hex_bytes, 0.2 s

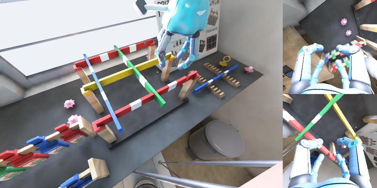R 83 165 238, -1 100 2, 81 0 59, 51, tips 0 -32 123, 32 0 123, 0 32 123, -32 0 123. L -373 102 120, 0 100 0, 69 1 73, 49, tips 0 31 123, 31 0 123, 0 -31 123, -31 0 123. Base. Head -20 54. Camera 1118, 0 81 59, 100 0 0

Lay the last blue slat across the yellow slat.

748A7F7ED80F7ECA559828008008008008008008008008008008008008008008008008008009E1800800800800800800800800800800800800800800800800800
